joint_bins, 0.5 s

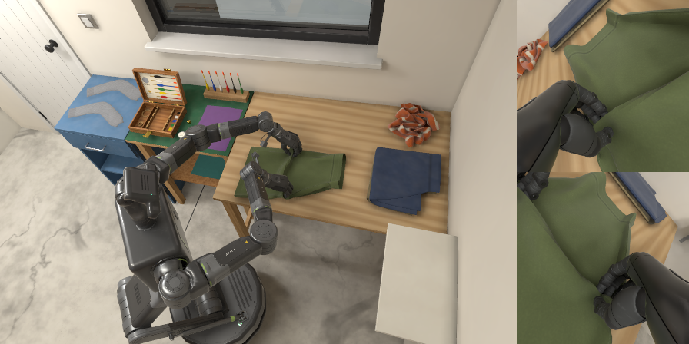R joints 82 -8 -94 71 42 -91 103, 519 115 17, 0 0 -100, 94 -35 0, 5, tips 16 42 120, 20 61 124, 4 65 124, -13 63 122, -28 64 110. L joints 68 39 -59 61 83 -58 -29, 644 269 18, 1 0 -100, -76 65 -1, 7, tips 15 -39 122, 21 -61 125, 4 -61 125, -13 -59 122, -28 -61 109. Torso joints 247. Base. Camera 303 -658 1401, 10 55 -83, 91 -39 -15

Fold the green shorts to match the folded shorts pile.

128 128 128 128 128 128 128 0 129 139 122 128 121 126 129 123 127 128 125 128 128 125 128 128 128 128 128 128 128 128 0 130 115 120 128 137 124 129 134 126 128 131 128 128 131 128 128 128 128 128
